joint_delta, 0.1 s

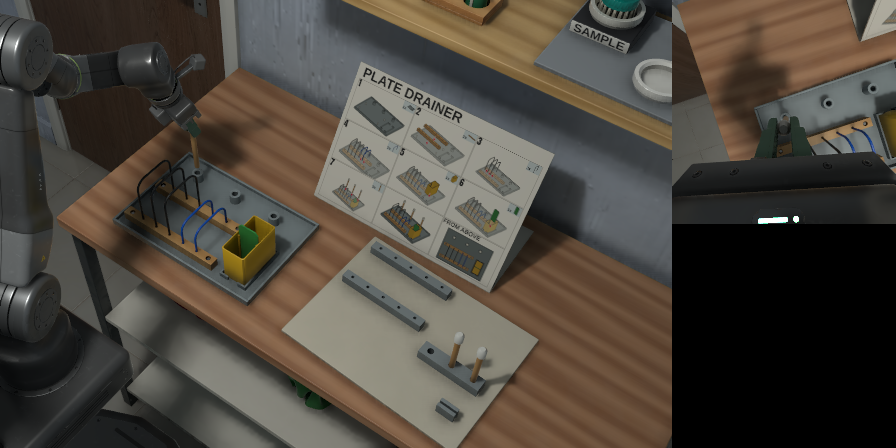R joints -19 31 94 -18 39 46, 588 67 167, 34 -9 -93, -25 -97 1, 15. Torso joints 482. Base. Camera -339 -870 1429, 54 33 -77, 56 -83 4

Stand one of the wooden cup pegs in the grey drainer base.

R499507506496487507485 B500500500
